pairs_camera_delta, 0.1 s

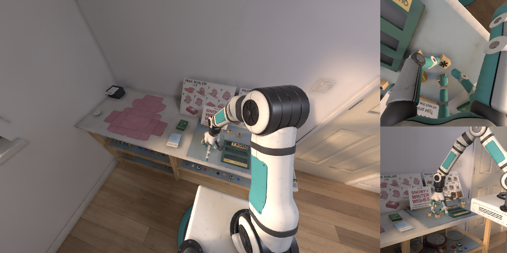R 140 131 880, 0 62 78, -81 -46 36, 36, tips 0 -27 147, 112 -36 130, 16 21 146, -15 21 147, -112 -37 130. Base. Camera 828, 0 -62 -78

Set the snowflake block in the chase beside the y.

position x=+0 y=+1 z=+2 rotation rx=+0.0 ry=-0.1 rz=+0.0 grip=+1 thumb thumb_x=+0 thumb_y=+0 thumb_z=+0 index index_x=+1 index_y=+0 index_z=-1 middle middle_x=+0 middle_y=+0 middle_z=+0 ring ring_x=+0 ring_y=+0 ring_z=+0 little little_x=+0 little_y=+0 little_z=+0
